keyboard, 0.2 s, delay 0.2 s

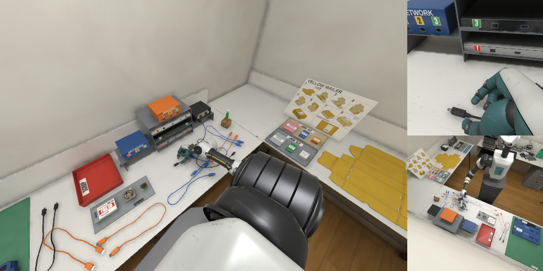R -143 712 441, -51 78 -38, -60 0 80, 14, tips 15 26 125, 15 67 125, 7 44 74, -10 40 66, -21 39 60. Base. Head -50 48. Camera 748, 0 75 67, 100 0 0

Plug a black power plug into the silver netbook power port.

> a4 f8 s3 x1
